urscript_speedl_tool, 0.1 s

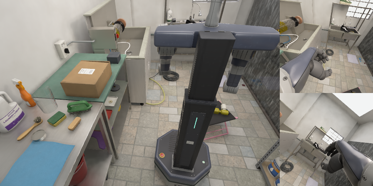R 657 517 1264, 0 70 72, 0 -72 70, 32, tips 15 23 124, 21 70 126, 4 70 125, -12 71 121, -27 73 109. L 262 515 1340, 64 74 20, 31 0 -95, 31, tips 15 -24 124, 21 -70 125, 4 -69 125, -12 -69 122, -28 -72 109. Base. Camera 1616, -3 64 77, 100 5 0

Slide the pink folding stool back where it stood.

speedl(in_tool([0.000, 0.000, 0.000, 0.00, 0.00, 0.00]), a=5) # right
rq_move(169) # right
set_thumb([0.000, 0.000, 0.000]) # right
set_index([0.000, 0.000, 0.000]) # right
set_middle([0.000, 0.000, 0.000]) # right
set_ring([0.000, 0.000, 0.000]) # right
set_little([0.000, 0.000, 0.000]) # right
speedl(in_tool([0.000, 0.000, 0.000, 0.00, 0.00, 0.00]), a=5) # left
rq_move(174) # left
set_thumb([0.000, 0.000, 0.000]) # left
set_index([0.000, 0.000, 0.000]) # left
set_middle([0.000, 0.000, 0.000]) # left
set_ring([0.000, 0.000, 0.000]) # left
set_little([0.000, 0.000, 0.000]) # left
set_base([-0.066, -0.001, -0.39])
